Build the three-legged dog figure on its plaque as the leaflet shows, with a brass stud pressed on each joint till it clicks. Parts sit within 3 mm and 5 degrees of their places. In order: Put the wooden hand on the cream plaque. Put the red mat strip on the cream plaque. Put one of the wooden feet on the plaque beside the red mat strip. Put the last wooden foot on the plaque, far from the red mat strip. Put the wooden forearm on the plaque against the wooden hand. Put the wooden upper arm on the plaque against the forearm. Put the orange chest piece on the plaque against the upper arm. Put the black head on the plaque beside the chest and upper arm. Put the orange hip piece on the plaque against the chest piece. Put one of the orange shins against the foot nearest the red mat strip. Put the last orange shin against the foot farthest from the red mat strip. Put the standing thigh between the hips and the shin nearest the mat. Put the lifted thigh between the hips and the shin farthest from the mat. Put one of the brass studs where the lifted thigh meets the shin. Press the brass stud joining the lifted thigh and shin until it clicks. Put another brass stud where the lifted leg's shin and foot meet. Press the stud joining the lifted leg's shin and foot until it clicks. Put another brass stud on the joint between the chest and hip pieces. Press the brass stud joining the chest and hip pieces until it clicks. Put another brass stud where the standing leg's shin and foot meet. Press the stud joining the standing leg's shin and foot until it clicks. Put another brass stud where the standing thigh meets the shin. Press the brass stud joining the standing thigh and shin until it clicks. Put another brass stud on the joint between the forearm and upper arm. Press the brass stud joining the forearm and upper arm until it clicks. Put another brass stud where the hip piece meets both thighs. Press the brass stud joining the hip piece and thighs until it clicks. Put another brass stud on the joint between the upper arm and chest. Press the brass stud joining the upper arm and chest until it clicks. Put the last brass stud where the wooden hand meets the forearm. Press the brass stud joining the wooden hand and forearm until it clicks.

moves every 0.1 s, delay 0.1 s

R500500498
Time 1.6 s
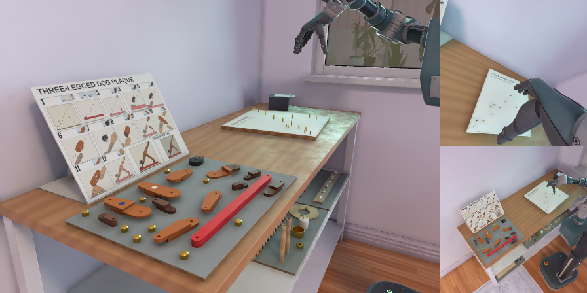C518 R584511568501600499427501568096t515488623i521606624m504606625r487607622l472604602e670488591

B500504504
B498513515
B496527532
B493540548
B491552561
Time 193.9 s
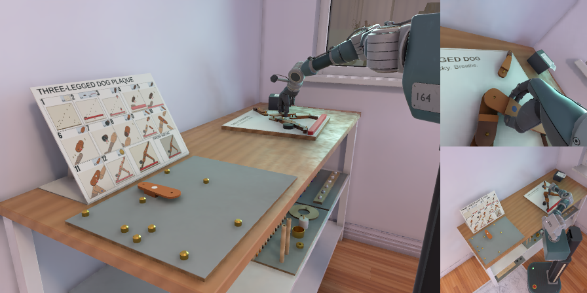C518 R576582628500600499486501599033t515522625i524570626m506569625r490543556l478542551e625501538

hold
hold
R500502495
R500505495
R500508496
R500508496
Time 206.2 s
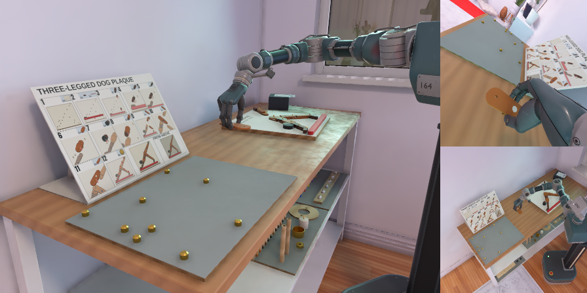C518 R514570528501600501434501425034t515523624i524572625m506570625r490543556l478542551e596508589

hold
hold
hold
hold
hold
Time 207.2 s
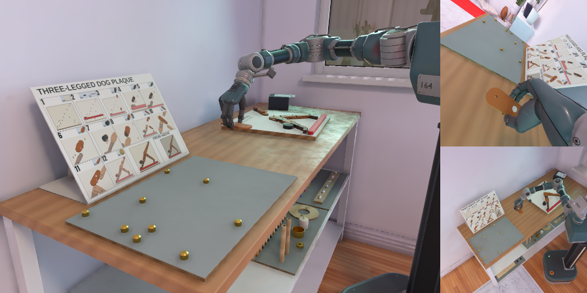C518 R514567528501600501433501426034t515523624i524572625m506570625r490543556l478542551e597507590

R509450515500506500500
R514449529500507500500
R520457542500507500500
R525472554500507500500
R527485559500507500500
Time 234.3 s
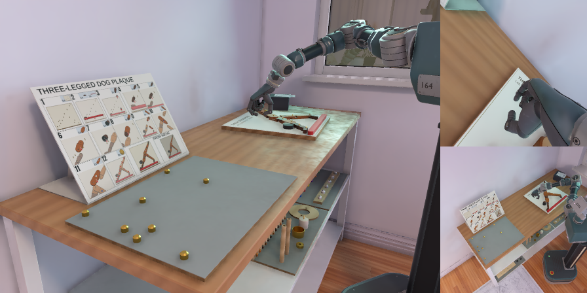C518 R541577582513599497406514531012t517528607i518566608m506543574r490540566l479539560e632496600

R476500434501503502500
R476499434501502502500
R476500435500502502500
R476499434500503502500
R476499434
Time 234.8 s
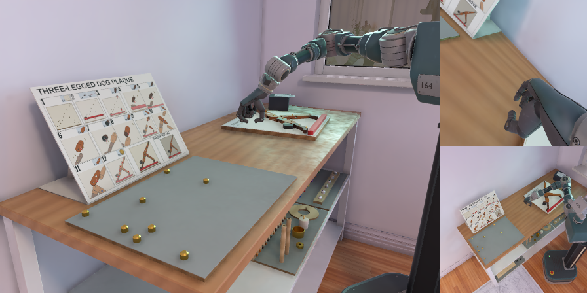C518 R529577549510599498407510535012t517528607i518566608m506543574r490540566l479539560e607505595

R476499434501502502500
R476500435501502502500
R477500435501503502500e448517461
R477499435e450513455
R477498434501502502500
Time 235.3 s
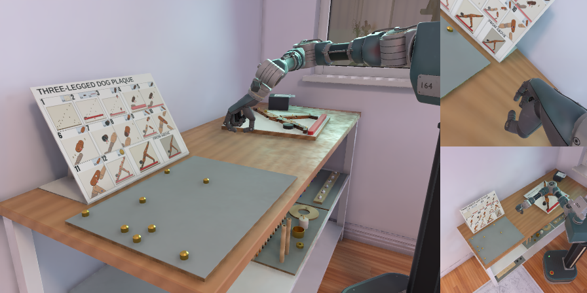C518 R515577516507600499408507539012t517528607i518566608m506543574r490540566l479539560e579514576

R477499434500503502500
R477499435500503502500
R477499435501503502500
R478499435501502502500e472505438
R478500435500502502500
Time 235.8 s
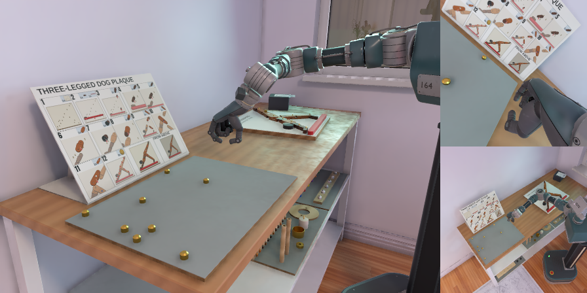C518 R503577483505600500410504543012t517528607i518566608m506543574r490540566l479539560e561520546

R477502436500502502500
R479507440501502502500
R482514447501502502500
R487519461500502502500
R493522479
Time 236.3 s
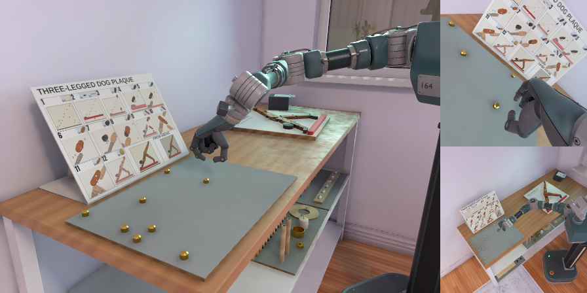C518 R492582454502600501411502547012t517528607i518566608m506543574r490540566l479539560e556523514

R498518493
hold
R501502500
R501500500
hold
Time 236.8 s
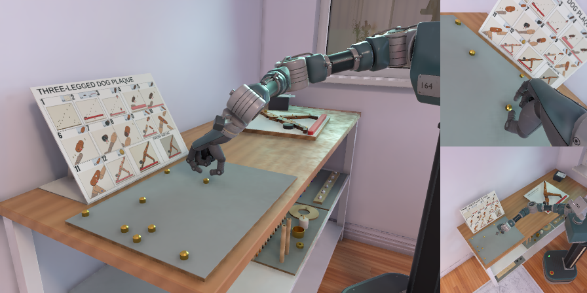C518 R491587452501600501412501547012t517528607i518566608m506543574r490540566l479539560e557526511

hold
hold
R502499501
hold
R502499501
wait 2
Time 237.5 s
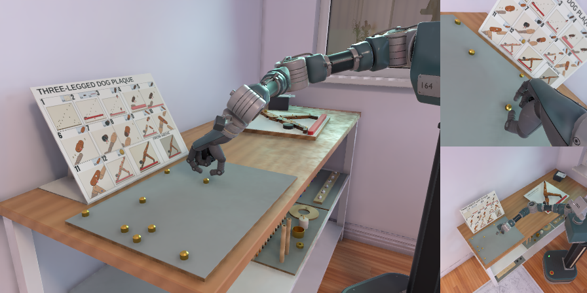C518 R491587453501600501412501547012t517528607i518566608m506543574r490540566l479539560e557526512

R501506500
R500513500
R500516499e502505494
R501513499
R502507500
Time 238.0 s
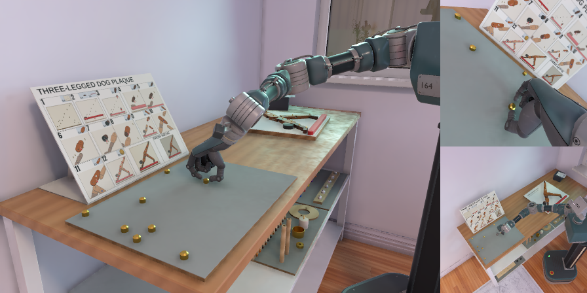C518 R491592453501600501412501547012t517528607i518566608m506543574r490540566l479539560e557527510

hold
hold
hold
Rt500504500i500495500
hold
R501499499i500495500
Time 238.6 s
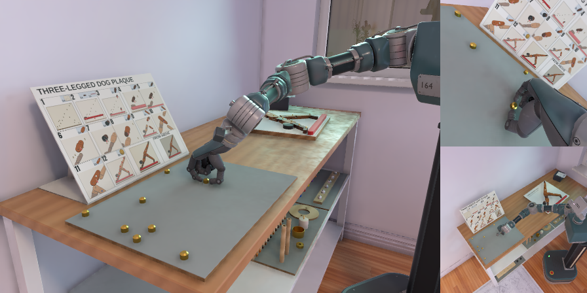C518 R491593453501600501412501547008t517531607i518562608m506543574r490540566l479539560e557528510

Rt500502500i500495500
Rt500502500i500495500
Rt500500499i500499499
Rt501501498i501498498m500500499r500500499l500500499
Rt501502498i501497498m500500497r500500497l500500497
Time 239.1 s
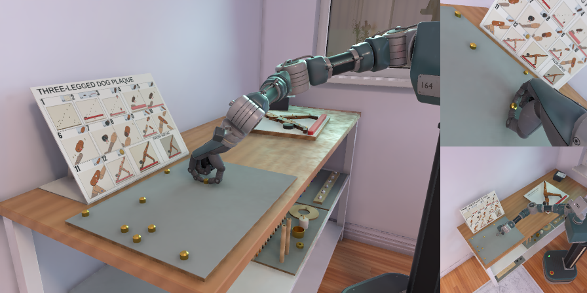C518 R491593453501600501412501547005t517532606i518559608m506543574r490540566l479539560e557528510

hold
Rt500503499i500496499m500500497r500500497l501500497
R501497500m500500497r500500497
R501494500i501495498m500500497l501501498
R501487501t500503499m500500497r500500497l500500498
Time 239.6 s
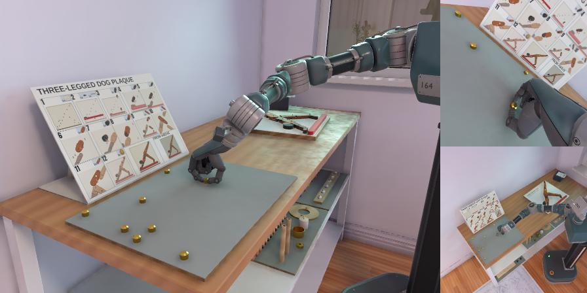C518 R491592453501600501412501547003t518533606i518559608m506543569r490540561l479540555e557528510

R502478502500501500500
R504471511500502501500m500500497r500501498l500501498
R508467525500504501500
R513472542500505500500e498485543
R516480555500506500500m500501499r500501499
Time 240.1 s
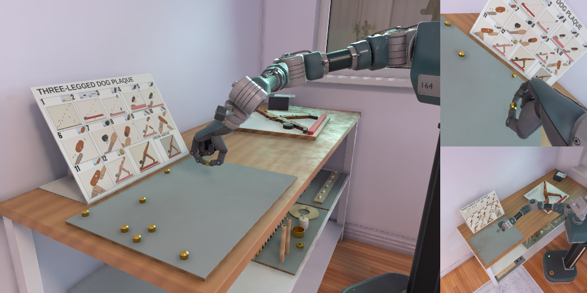C518 R494579462500600500414500551003t518533607i519558608m506543565r490541559l479541553e556522522

R518490562500507500500
R519496564501507499500
R519499564501507499500r500501499l500500499
R519500564500507500500
R519500564500507500500e524493553
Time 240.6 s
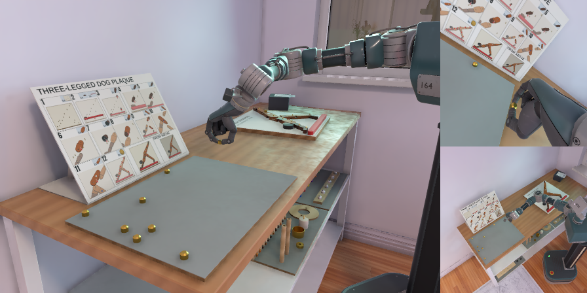C518 R503577494500600500421500561004t518533607i519558608m506544564r490542557l478541552e563520551

R519500564500506500500e527491550
R519499564501506500500e530491547
R519500564501507499500e533490545
R519500564500507499500
R519500563500507500500
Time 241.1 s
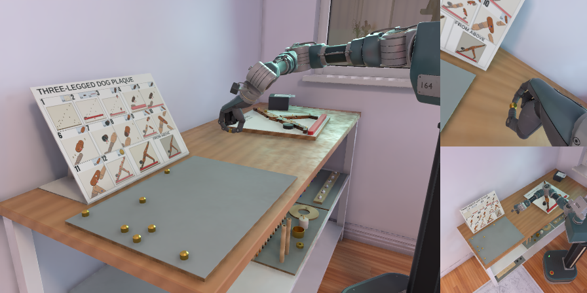C518 R512577527501600500428500570004t518533607i519558608m506544564r490542557l478541552e579515575

R519499563500506500500
R519499563500506500500
R519499564500507500500
R519499563501507500500
R519499563501507500500
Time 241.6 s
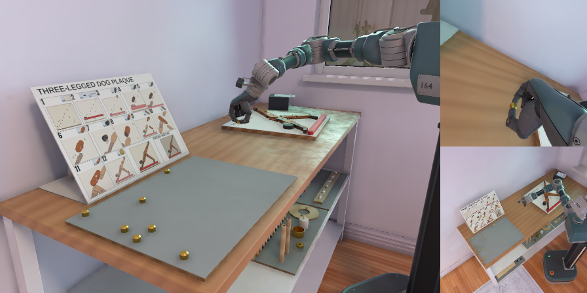C518 R521577560501600500437500577004t518533607i519558608m506544564r490542557l478541552e600508591

R519500563500507500500
R519500564500506500500
R519499564500506500500
R519499564500507500500e532488509
R519499563500507500500e529492507
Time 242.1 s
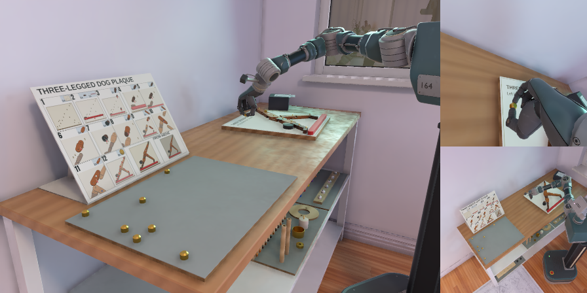C518 R530577593501600500446501584004t518533607i519558608m506544564r490542557l478541552e618500598

R519499563500507501500
R519499563501506501500
R519499563501506500500
R518499563500507500500
R519499563500507500500
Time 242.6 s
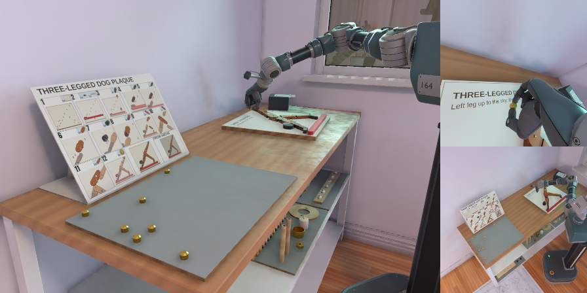C518 R540577625501600500456501590004t518533607i519558608m506544564r490542557l478541552e628496600

R519500563501507500500
R519500563501507500500e499505500
R518500562500506501500
R517502558500506501500
R516505552501506500500
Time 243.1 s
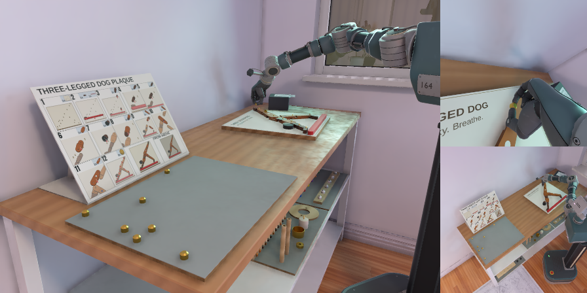C518 R549578658500600499467501594004t518533607i519558608m506544564r490542557l478541552e627498600

R511509538501504500500
R507513523501503500500
R503512510
hold
hold
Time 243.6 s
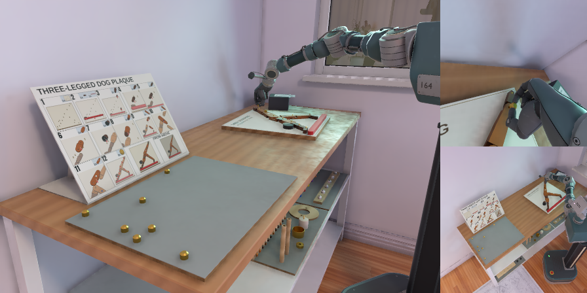C518 R552583670500600500471500596004t518533607i519558608m506544564r490542557l478541552e621502599

hold
hold
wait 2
R501499496
hold
R501499496
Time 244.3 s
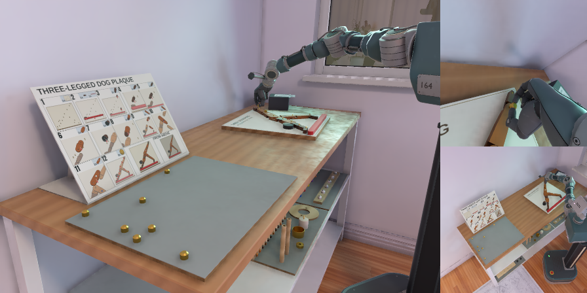C518 R552583669500600500471500596004t518533607i519558608m506544564r490542557l478541552e621501599

hold
hold
R501500500
R501502502
R500503501
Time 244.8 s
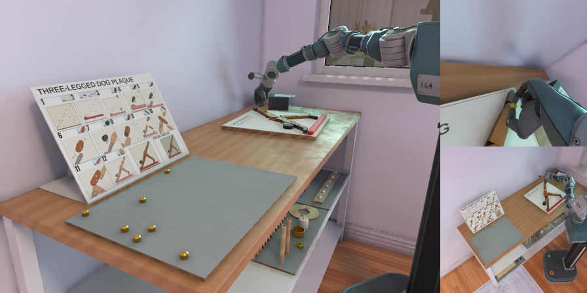C518 R552583670500600500471500596004t518533607i519558608m506544564r490542557l478541552e621502599

R500503499
R501504498
R501505498
R501504498
hold
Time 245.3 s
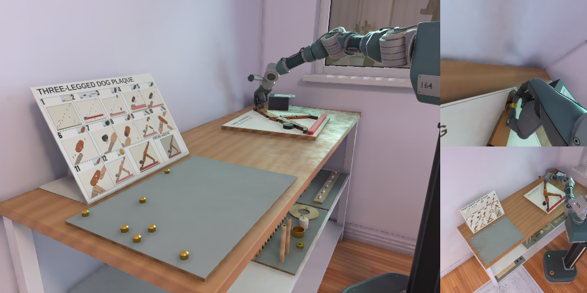C518 R552586670500600500471500596004t518533607i519558608m506544564r490542557l478541552e619502599

hold
Rt500502499i500497498
Rt500501500i500499500
Rt500499500i500501500
Rt500498500i500501500
Rt500498500i500502500
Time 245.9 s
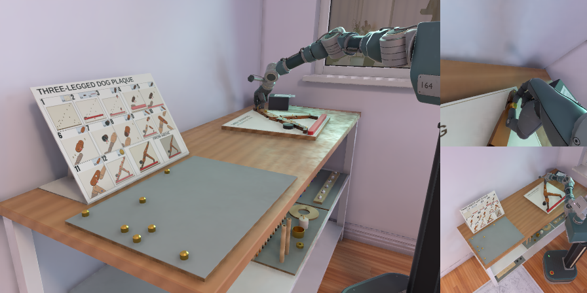C518 R552586670500600500471500596006t518532607i519559608m506544564r490542557l478541552e619503599

Rt500497500i500502500
Rt500495502i500506500m500500502r500500501l500500501
Rt500497500i499506500m500499505r500499502l500500503
Rt500499499i499504500m500500506r500499506l500499503
Rm500500506r500499505l501497504
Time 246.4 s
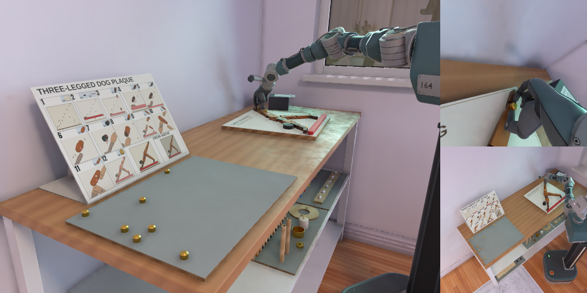C518 R552586670500600500471500596013t518527607i518566608m506544569r490541560l478541554e619503599

Rm500500505l501498503
R501497497r500500502l501499503
R502494497r500500502
R502490497499500500500r500500502
R503488496498500500500l500500501
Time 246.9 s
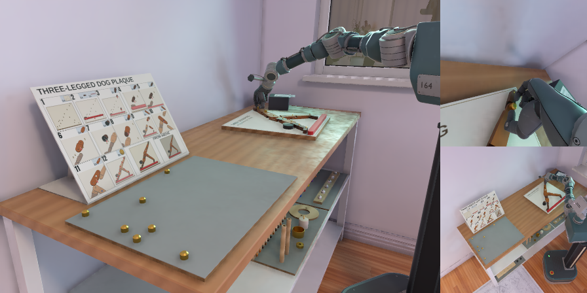C518 R552584670501600500471500596013t518528606i518566608m506544574r490541565l479539558e620502599

R504488488494500499500
R506489479490500497500
R507493476488500496500
R506498480489499496500
R503503488493499498500
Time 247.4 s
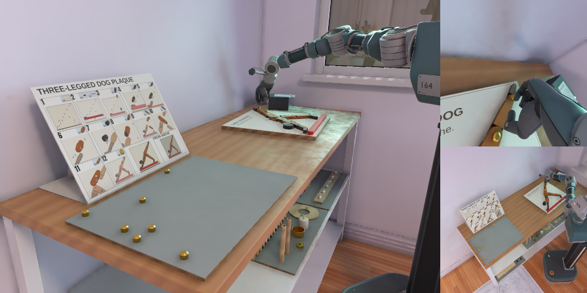C518 R554580662505599485471516594013t518528606i518566608m506544574r490541565l479538559e624500600

R501504494
R501505497
R501505498
R501507499l500501501
R501509498
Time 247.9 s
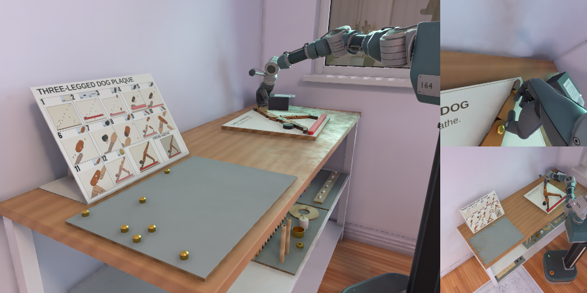C518 R555582660505598483471518594012t518528606i518565607m506544574r490541565l479539559e623501600

R500510498r500500501
R500511498
hold
Ri499504503
Ri499505504
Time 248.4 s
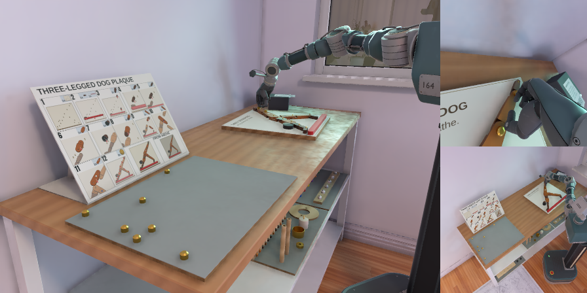C518 R555583661504599485471516594011t518528606i518562605m506544574r490541566l479539560e623501599

hold
R500509496497500498500i498506505
Ri498507505
Ri498508505
R501508496i498508505
R501499496i498509505
R501488494i498509505
R499476487499498499500
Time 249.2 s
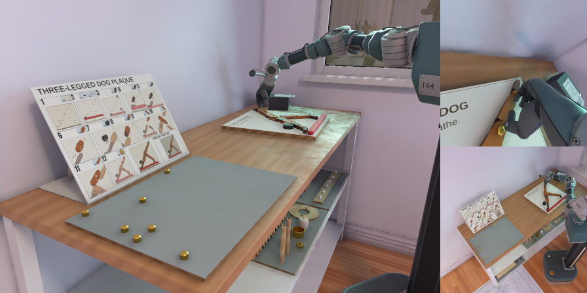C518 R554582660505598483471517594014t518528606i516569611m506544574r490541566l479539560e624501599

R497465475502496501500i500500499e522488503
R495466458504494502500i501496497e527487502
R492477446504494502500i501495496
R489489440504494501500
R487496439504494501500
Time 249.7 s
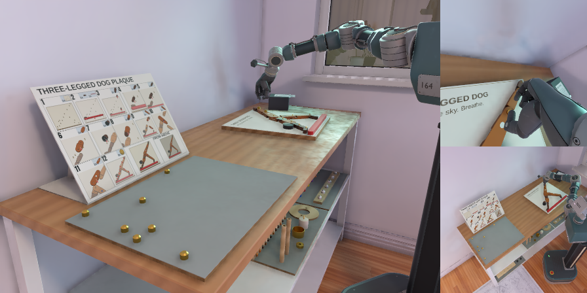C518 R551569640504599490463511592013t518528606i517566608m506544574r490541566l479539560e636494600

R488499438504493502500
R489500439504493502500
R490500442504494501500e492502500
R490500447504494501500e488506500
R491500457503495501500e488505500
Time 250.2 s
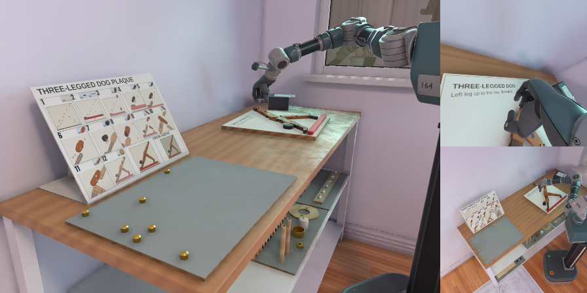C518 R545569611502600498452503588013t518528606i517566607m506544574r490541566l479539560e635492600

R494500467e489505500
R497500481500499500500
R500500493500499500500
hold
hold
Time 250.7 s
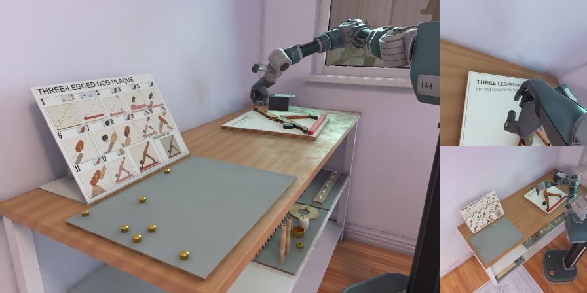C518 R543569603501600500450501586013t518528606i517566607m506544574r490541566l479539560e632493600

hold
hold
R500499500
R500499501
hold
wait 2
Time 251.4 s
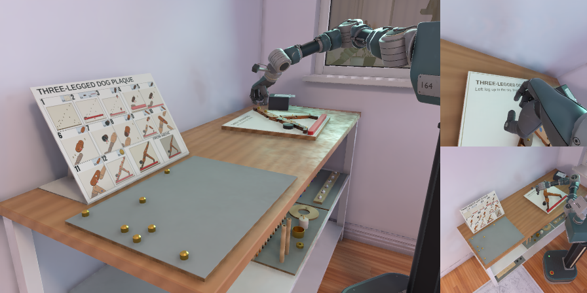C518 R543569603502600499450501586013t518528606i517566607m506544574r490541566l479539560e632493600

B502502499
B509508496
B518516493
B528525489
B537532486
B544538483
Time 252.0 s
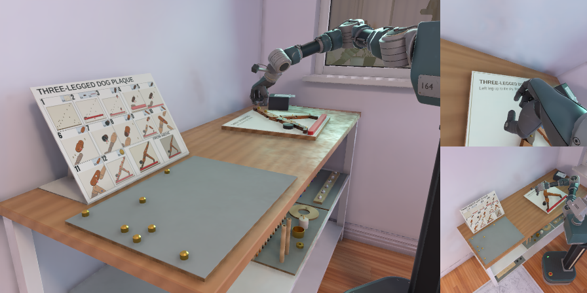C518 R542569597501600499452501588013t518528606i517566607m506544574r490541566l479539560e630493589

B549542481
B551545479
B552546479
B550544479
B548542480
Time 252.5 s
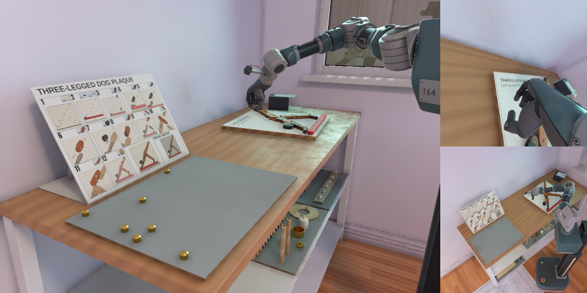C518 R535569577501600499458502591013t518528606i517566607m506544574r490541566l479539560e622493561

B544538480
B537533487
B527524490
B516515493
B506505497
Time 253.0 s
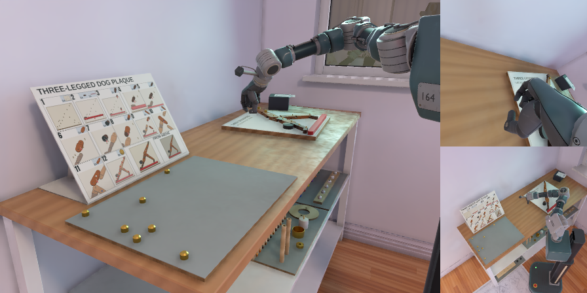C518 R528569559501600500463501593013t518528606i517566607m506544574r490541566l479539560e615494543

hold
hold
hold
R497501496
hold
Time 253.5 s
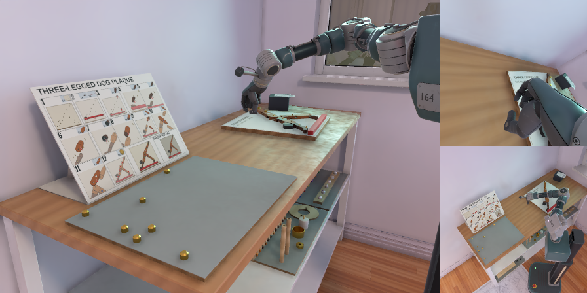C518 R529569560501600499463501593013t518528606i517566607m506544574r490541566l479539560e615494543

hold
hold
hold
R495500488500499500500
R490501475500498500500
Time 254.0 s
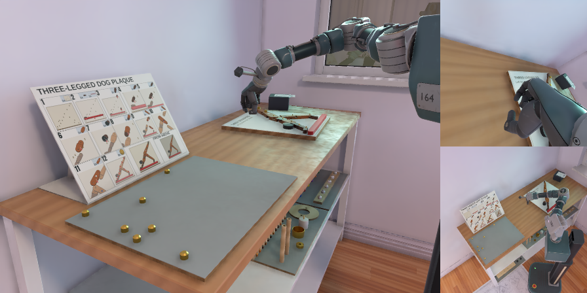C518 R529569559501600499463501593013t518528606i517566607m506544574r490541566l479539560e614494543

R484503460500496500500
R480504450500494500500
R477504442500493500500
R476504438500493499500
R475505437500492499500
